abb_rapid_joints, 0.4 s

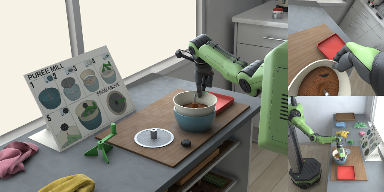R joints 50 30 51 -89 52, 608 -491 109, -7 22 -97, 27 -93 -23, 0, tips 16 40 123, 24 50 125, 8 51 124, -10 40 63. Torso joints 689. Base. Camera -189 808 764, 59 -70 -40, -78 -62 -5
MoveAbsJ [49.7,29.9,50.5,-89.2,52.4], vmax, fine, tool0;
g_MoveTo 0.0;
Set_thumb [15.7,40.3,123.4];
Set_index [23.6,50.4,124.9];
Set_middle [8.3,50.8,124.1];
Set_ring [-9.8,40.1,62.8];
Set_torso [688.5];
Set_base [0.0,0.0,0.0];

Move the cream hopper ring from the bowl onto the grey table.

MoveAbsJ [50.1,30.2,51.6,-90.6,52.1], vmax, fine, tool0;
Set_thumb [19.5,72.3,106.4];
Set_index [19.0,32.9,116.9];
Set_middle [4.3,36.6,115.0];
Set_ring [-9.8,40.2,58.2];
